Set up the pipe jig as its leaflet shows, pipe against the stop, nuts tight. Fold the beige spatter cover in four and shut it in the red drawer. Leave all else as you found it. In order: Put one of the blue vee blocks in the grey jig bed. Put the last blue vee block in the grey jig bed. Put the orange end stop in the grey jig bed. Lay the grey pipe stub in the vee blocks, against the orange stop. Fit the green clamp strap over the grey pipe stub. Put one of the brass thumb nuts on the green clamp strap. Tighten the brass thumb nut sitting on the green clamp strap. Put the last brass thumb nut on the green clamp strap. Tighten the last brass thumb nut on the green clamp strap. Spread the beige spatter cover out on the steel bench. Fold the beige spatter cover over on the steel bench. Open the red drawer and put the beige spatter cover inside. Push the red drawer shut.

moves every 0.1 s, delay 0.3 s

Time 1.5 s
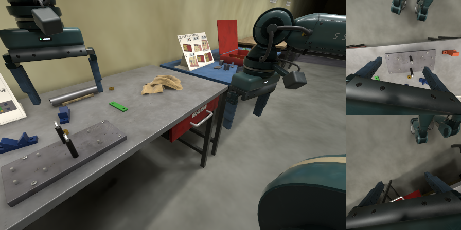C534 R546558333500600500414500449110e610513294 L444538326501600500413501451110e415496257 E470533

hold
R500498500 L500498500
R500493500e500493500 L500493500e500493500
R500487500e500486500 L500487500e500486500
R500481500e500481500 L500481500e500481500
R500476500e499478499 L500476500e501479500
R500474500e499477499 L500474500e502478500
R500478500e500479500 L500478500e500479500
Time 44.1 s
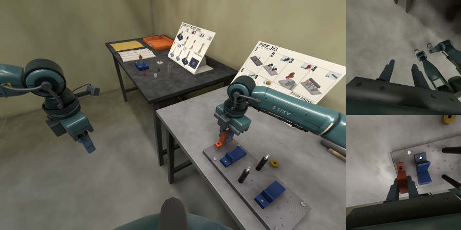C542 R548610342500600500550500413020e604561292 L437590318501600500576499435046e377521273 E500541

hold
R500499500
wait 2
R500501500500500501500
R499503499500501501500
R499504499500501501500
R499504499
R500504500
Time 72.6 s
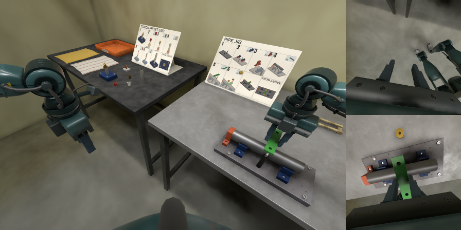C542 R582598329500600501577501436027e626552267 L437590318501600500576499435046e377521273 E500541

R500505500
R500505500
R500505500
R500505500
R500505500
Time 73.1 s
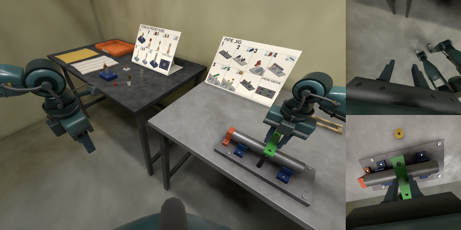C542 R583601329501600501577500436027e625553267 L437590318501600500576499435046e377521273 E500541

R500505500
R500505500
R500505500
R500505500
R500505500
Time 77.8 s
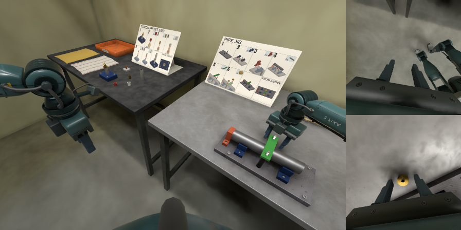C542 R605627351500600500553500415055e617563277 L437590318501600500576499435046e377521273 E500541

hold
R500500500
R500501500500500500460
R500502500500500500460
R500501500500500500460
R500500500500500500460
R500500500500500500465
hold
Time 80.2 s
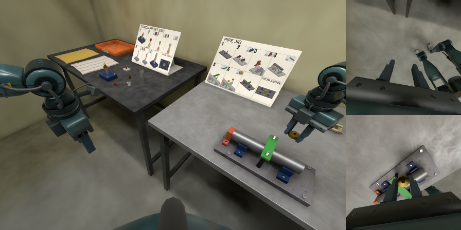C542 R595594330501600500542500409029e628551263 L437590318501600500576499435046e378521273 E500541

R471505487500503501500
R484510492500502500500
R494508497
hold
hold
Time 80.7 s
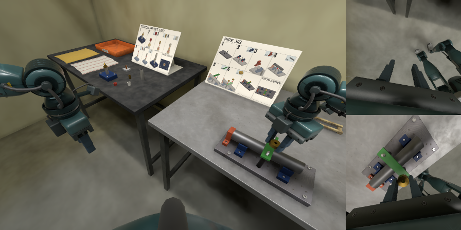C542 R576595321500600500535500406029e626552267 L437590318501600500576499435046e378521273 E500541

R500500500
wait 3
R500501501
R501503501
R502505501
R502505500
R501505500
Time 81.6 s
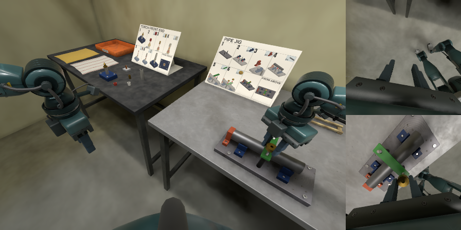C542 R575597321500600500535500406029e626553267 L437590318501600500576499435046e377521273 E500541

R501506500
R501506500
R501506500
R500505500
R500505500
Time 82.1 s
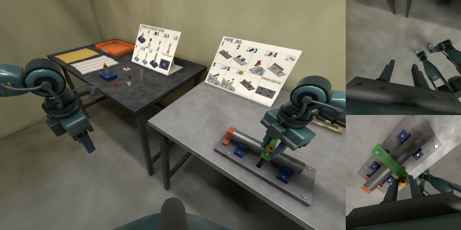C542 R576600321500600500535500406029e626554266 L437590318501600500576499435046e377521273 E500541

R500505500
R500506500
R500506500
R500500500
hold
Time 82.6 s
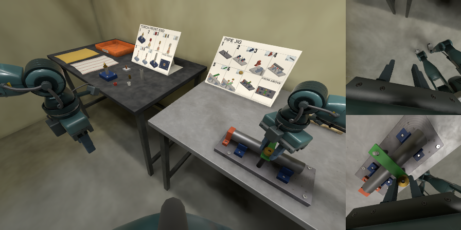C542 R576603321500600500535500406029e626554266 L437590318501600500576499435046e378521273 E500541

hold
hold
hold
hold
R500500500499500500510
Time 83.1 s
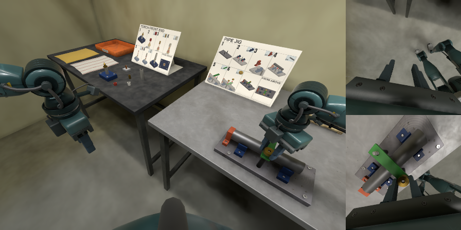C542 R576603321500600500535500406029e626554266 L437590318501600500576499435046e377521273 E500541

R500500500499500500509
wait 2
R500501500
R501502501
R501503501500492500500
R500502500500471500500
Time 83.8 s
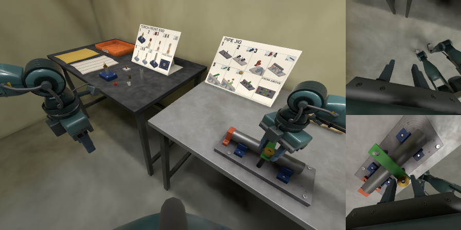C542 R576603321500600499535499406038e626554266 L437590318501600500576499435046e377521273 E500541

R500501500500453500500
R500500500500446501500
R500500500500445501500
R500500500500445500500
R500500500500445500500
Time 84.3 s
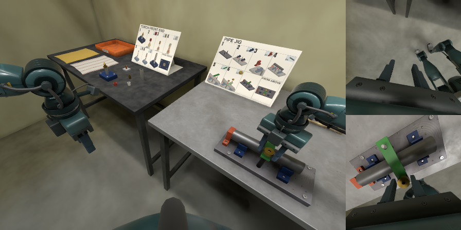C542 R576604321500600500574499433038e626554266 L437590318501600500576499435046e378521273 E500541

R500500500500444500500
R500500500500445500500
R500500500500445500500
R500500500500445500500e501495500
R500500500500445500500
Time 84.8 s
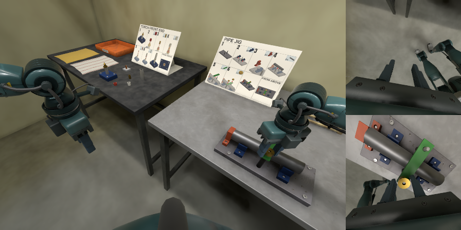C542 R576604321500600500596500529038e626554266 L437590318501600500576499435046e377521273 E500541

R500499500500445500500
R500500500499445500500
R500500500499445500500
R500500500500445500500
R500500500500444500500
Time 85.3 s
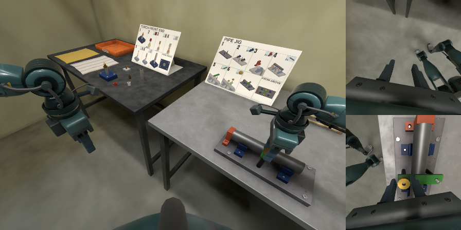C542 R576604321500600500526500597038e626553266 L437590318501600500576499435046e377521273 E500541

R500500500500444500500
R500500500499445500500
R500500500499445500500
R500500500500445500500
R500500500500445500500
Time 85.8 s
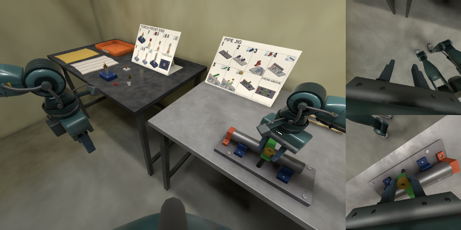C542 R576604321500600500431500572038e626552266 L437590318501600500576499435046e377521273 E500541

R500500500500445500500e501495500
R500500500499445500500
R500500500500453500500
R500500500500474500500
hold
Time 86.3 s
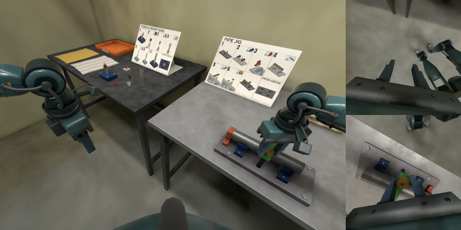C542 R576603321500600500402500479038e627551266 L437590318501600500576499435046e377521273 E500541

hold
hold
R501500501500500500462
hold
hold
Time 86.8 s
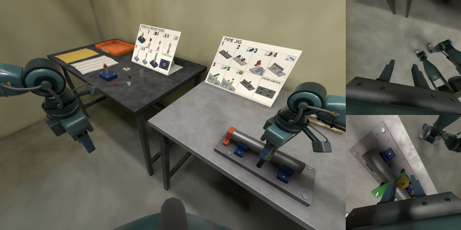C542 R576603321500600500415500448038e627551266 L437590318501600500576499435046e378521273 E500541

hold
R500500500500504500500
R500500500500523500500
R500500500500543500500
R500500500500553500500
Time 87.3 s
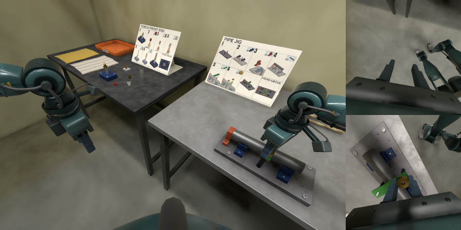C542 R576603321500600500414500450029e627551266 L437590318501600500576499435046e377521273 E500541

R500500500500555500500
R500500500500556500500
R499500500500556500500
R499500500500556500500
R499500500501555500500e500498500
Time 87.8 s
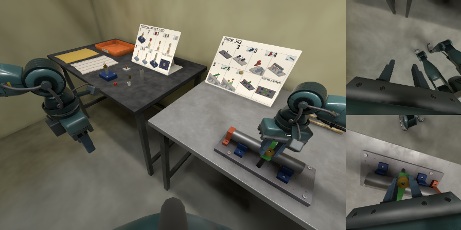C542 R576603321500600499408500538029e626552266 L437590318501600500576499435046e377521273 E500541

R499500500500555500500
R499500500500556500500
R499500501500556500500
R499500501500555500500
R499500501501555500500
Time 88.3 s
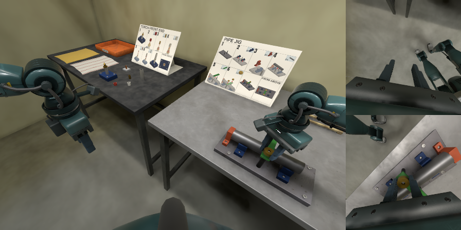C542 R576604321500600500485500599029e626552266 L437590318501600500576499435046e377521273 E500541

R499500501501556500500
R499500501500556500500
R499500502500556500500
R499500502501556500500e500500500
R499499502501555500500
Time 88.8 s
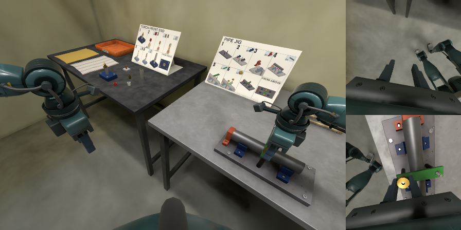C542 R576604321500600499577501564029e626554266 L437590318501600500576499435046e377521273 E500541

R499499502501555500500
R499499502501556499500
R500499502500556499500
R500499502501556500500e500500500
R500499502501556500500
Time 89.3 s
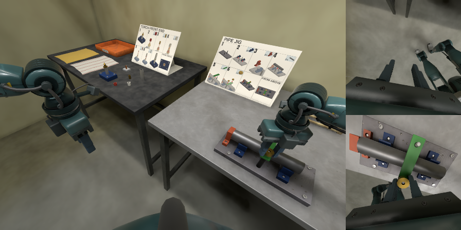C542 R576604321500600499594500467029e626554266 L437590318501600500576499435046e377521273 E500541

R500499502501555500500
R500499501500555500500
R500499501500556499500
R500499501500556499500e500499501
R500499501500552500500
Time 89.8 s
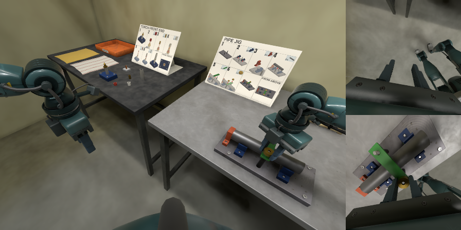C542 R576604321500600499521500402029e626555265 L437590318501600500576499435046e377521273 E500541

R500499501501533500500
hold
R500499501500502500500
hold
hold
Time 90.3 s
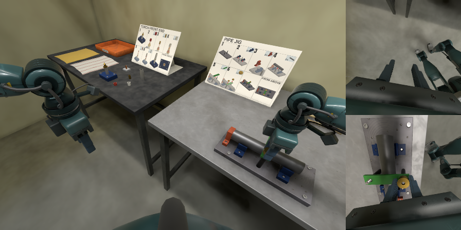C542 R576604321500600500452500412028e626555266 L437590318501600500576499435046e377521273 E500541

R500499501500500500510
hold
hold
hold
R500500499500496500500
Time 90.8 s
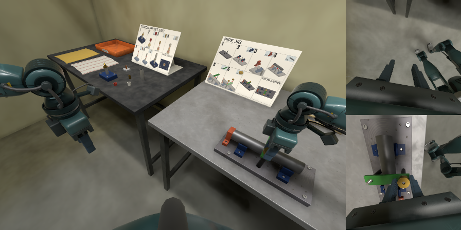C542 R576604322500600500451500413039e626555266 L437590318501600500576499435046e378521273 E500541

R500500500500477500500
R500500500500456500500
R500500500500446500500
R500500500500445500500
R500500500500445500500
